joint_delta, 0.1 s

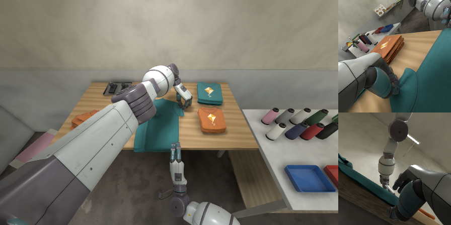R joints 20 27 -60 98 -113 -72 119, 521 -32 -5, 98 -1 -18, 18 0 98, 56, tips 21 20 153, 30 96 155, 6 96 155. L joints 92 -8 -67 14 97 -85 -107, 830 -97 22, 0 -1 -100, 52 85 -1, 0, tips 22 -46 154, 30 -65 155, 6 -62 155. Torso joints 488. Base. Head 0 48. Camera 188 0 672, 67 0 -74, 0 -100 0

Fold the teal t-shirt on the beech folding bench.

R500500500500501501500500t500500500i500499500m500501500 L507481501455500498476500t502477492i499517494m501507496 B500500500
